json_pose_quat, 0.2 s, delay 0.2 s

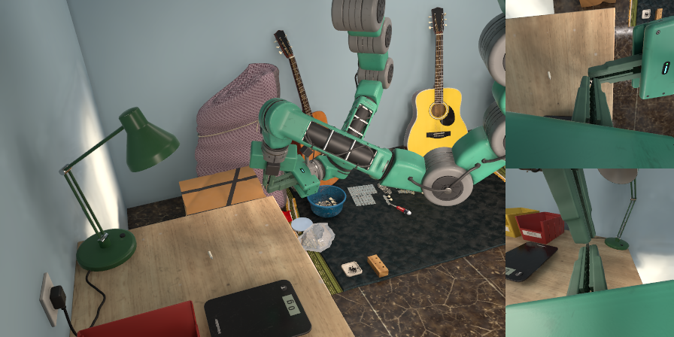R 357 -144 1054, 100 3 1, 2 -93 38, 3. L 350 -138 1068, 2 -38 -93, -89 42 -19, 4. Base. Camera 757 773 1721, -32 -79 -52, -90 43 -9
{"right": {"position": [0.357, -0.144, 1.054], "rotation": [0.126, 0.690, 0.145, 0.698], "gripper": 0.003}, "left": {"position": [0.350, -0.138, 1.068], "rotation": [0.090, 0.513, -0.837, 0.170], "gripper": 0.004}, "base": [0.000, 0.000, 0.000]}

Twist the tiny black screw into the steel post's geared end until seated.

{"right": {"position": [0.357, -0.143, 1.055], "rotation": [0.125, 0.689, 0.145, 0.699], "gripper": 0.000}, "left": {"position": [0.350, -0.138, 1.066], "rotation": [0.022, 0.168, -0.967, 0.190]}}
